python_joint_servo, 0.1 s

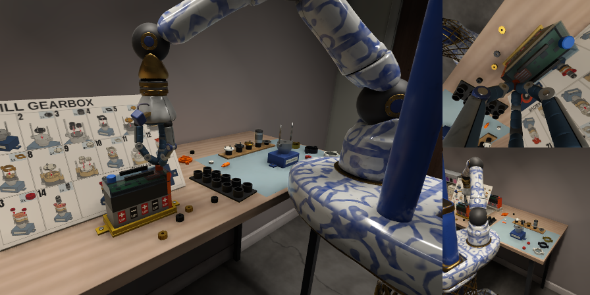R joints -50 36 15 88 -11 58 44, 316 449 135, 1 0 -100, 91 41 1, 5, tips 0 -13 147, 7 4 145, -10 5 146. Torso joints 594. Base. Camera -203 594 332, 81 -50 -30, -52 -85 2
arm.servo_j([-0.869, 0.623, 0.269, 1.530, -0.191, 1.009, 0.771])
arm.gripper.move(0.005)
arm.move_thumb(0.000, -0.013, 0.147)
arm.move_index(0.007, 0.004, 0.145)
arm.move_middle(-0.010, 0.005, 0.146)
torso.move(0.594)
base.move(0.000, 0.000, 0.000)

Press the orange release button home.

arm.servo_j([-0.870, 0.591, 0.274, 1.515, -0.182, 1.055, 0.769])
arm.gripper.move(0.066)
arm.move_thumb(0.000, -0.040, 0.147)
arm.move_index(0.038, 0.022, 0.147)
arm.move_middle(-0.037, 0.021, 0.147)
